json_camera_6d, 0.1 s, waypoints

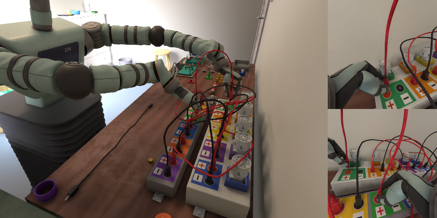R 125 -4 720, 52 54 66, 49 44 -75, 1, tips 5 28 104, 14 47 105, 6 38 53. L 258 -54 741, -17 98 -6, -95 -15 28, 2, tips 12 -30 105, 13 -50 105, 5 -38 52. Base. Camera 437, -1 -86 -51
{"right": {"position": [0.125, -0.004, 0.720], "rotation": [0.695, -0.718, 0.038, 0.494, 0.439, -0.750], "gripper": 0.001, "thumb": [0.005, 0.028, 0.104], "index": [0.014, 0.047, 0.105], "middle": [0.006, 0.038, 0.053]}, "left": {"position": [0.258, -0.054, 0.741], "rotation": [-0.268, -0.109, -0.957, -0.948, -0.149, 0.282], "gripper": 0.002, "thumb": [0.012, -0.030, 0.105], "index": [0.013, -0.050, 0.105], "middle": [0.005, -0.038, 0.052]}, "base": [0.000, 0.000, 0.000]}

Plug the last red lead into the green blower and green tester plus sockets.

{"right": {"position": [0.124, -0.005, 0.721], "rotation": [0.691, -0.722, 0.040, 0.500, 0.436, -0.748], "gripper": 0.000, "thumb": [0.011, 0.038, 0.102], "index": [0.015, 0.039, 0.102], "middle": [0.006, 0.038, 0.053]}, "left": {"position": [0.259, -0.054, 0.741], "rotation": [-0.272, -0.100, -0.957, -0.949, -0.137, 0.284], "gripper": 0.000, "thumb": [0.013, -0.038, 0.102], "index": [0.014, -0.041, 0.102], "middle": [0.005, -0.038, 0.053]}, "base": [0.000, 0.000, 0.000]}
